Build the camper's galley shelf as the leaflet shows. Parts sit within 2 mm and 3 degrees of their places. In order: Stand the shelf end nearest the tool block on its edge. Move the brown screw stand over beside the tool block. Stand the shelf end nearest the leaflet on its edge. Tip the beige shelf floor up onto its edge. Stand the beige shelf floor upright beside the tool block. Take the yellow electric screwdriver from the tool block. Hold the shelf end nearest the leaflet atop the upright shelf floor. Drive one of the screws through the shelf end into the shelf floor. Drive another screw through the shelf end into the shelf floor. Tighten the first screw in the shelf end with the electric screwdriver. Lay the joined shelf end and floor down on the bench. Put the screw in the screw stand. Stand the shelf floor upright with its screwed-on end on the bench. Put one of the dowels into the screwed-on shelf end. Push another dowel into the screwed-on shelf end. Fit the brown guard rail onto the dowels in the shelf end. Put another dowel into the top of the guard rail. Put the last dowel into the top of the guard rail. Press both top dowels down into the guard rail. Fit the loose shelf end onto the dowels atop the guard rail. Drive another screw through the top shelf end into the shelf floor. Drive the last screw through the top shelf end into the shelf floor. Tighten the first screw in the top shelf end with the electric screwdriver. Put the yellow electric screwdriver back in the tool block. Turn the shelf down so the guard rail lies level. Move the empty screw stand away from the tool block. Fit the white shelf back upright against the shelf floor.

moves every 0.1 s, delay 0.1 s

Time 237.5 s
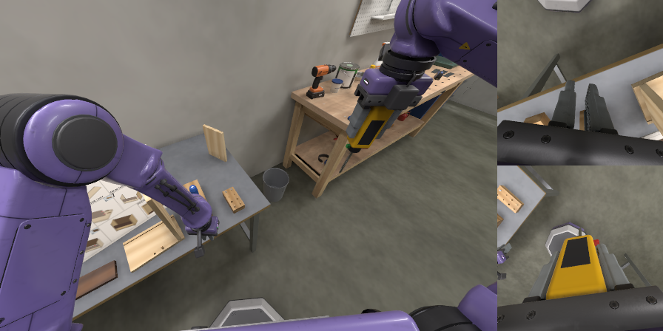C548 R568564331500600501600500496046e618539271 L468666313500600505400500502017e452532287

L540509554505488493500e504527517
L533513557506488496500e511532517
L527514560506488500500e519535514
L517515561507487506500e524538512
L510513558507487509500e523540511
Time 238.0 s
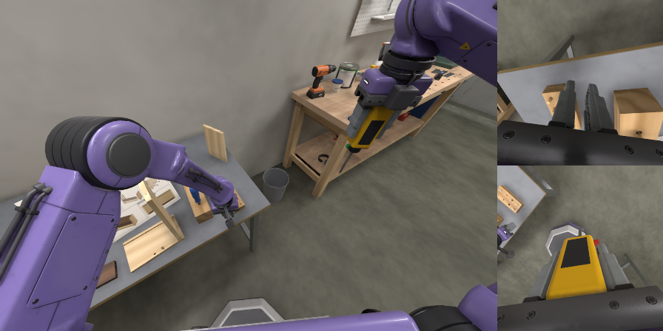C548 R568564331500600501600500496046e618539270 L484669337505599513402507483017e456543293

L504509541506490508500e516529507
Le508515503
hold
L498500501
hold
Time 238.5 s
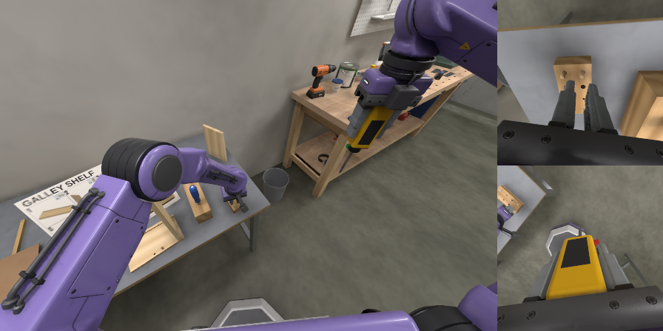C548 R568564331500600500600500496046e618539270 L487673352494598519404500470017e462554296

L499501500
L499509501501501501500e499507502
L498516501e498514505
L498519500e496516506
L498517500e496514505
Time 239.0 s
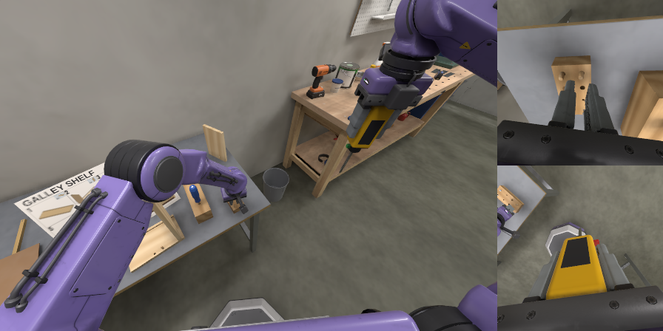C548 R568564331500600501600500496046e618539270 L486675352494598520404499471017e461556297

L499515499e497513504
L500512499e497511503
L500507500
hold
hold
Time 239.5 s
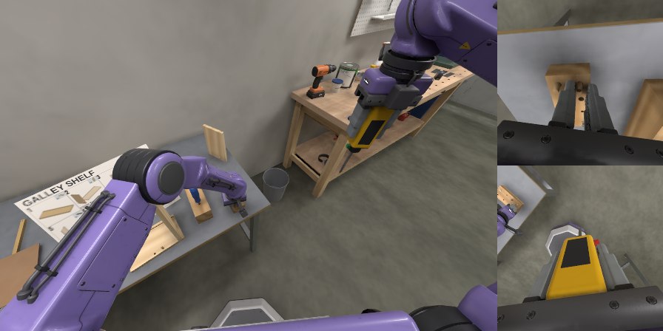C548 R568564331500600501600500496046e618539270 L486682352493598520404499471017e460562299

hold
L500500500500500500483
hold
hold
hold
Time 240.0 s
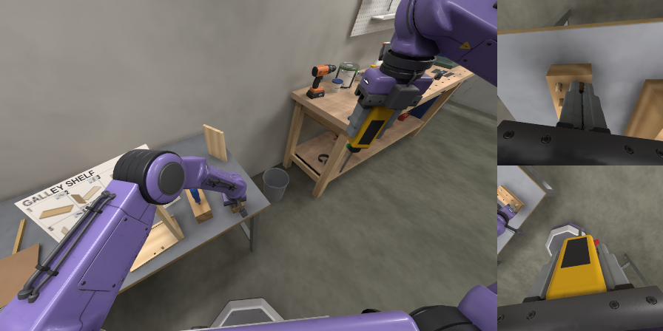C548 R568564331500600501600500496046e618539270 L486682353493598520404499471006e460562299

hold
hold
hold
hold
hold
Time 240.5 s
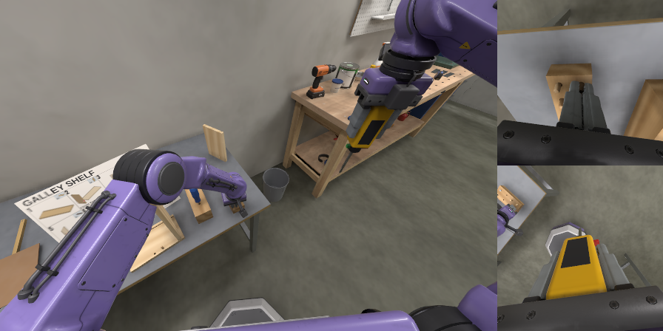C548 R568564331500600501600500496046e618539270 L486682353493598520404499471006e460562299

hold
L500493499e495494500
L500484499e490488500
L499472500e488479498
L497466497500501500500e488472495
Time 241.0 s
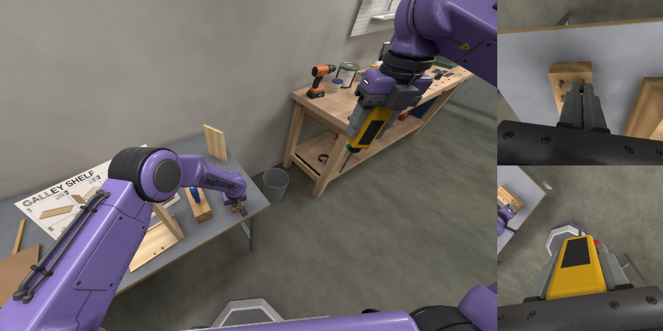C548 R568564331500600501600500496046e618539270 L486679352493598520404499471006e459561298

L490469481501506499500e489462490
L480478462501512499500
L474487446499515499500
L472491440496516500500
L473497438494516499500
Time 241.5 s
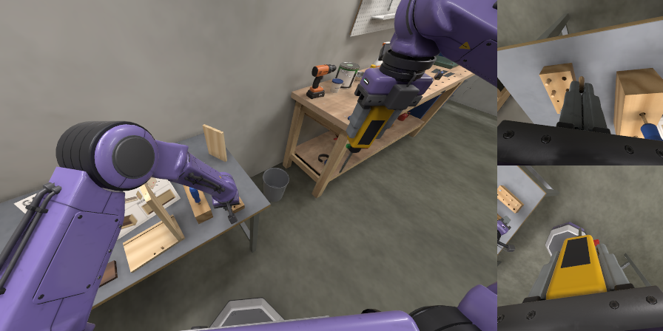C548 R568564331500600500600500496046e618539270 L480668340497598522401501484006e455544294

L472502438493516499500
L470506439493516498500
L467508441493517497500
L464508442492518496500
L462507442491517496500
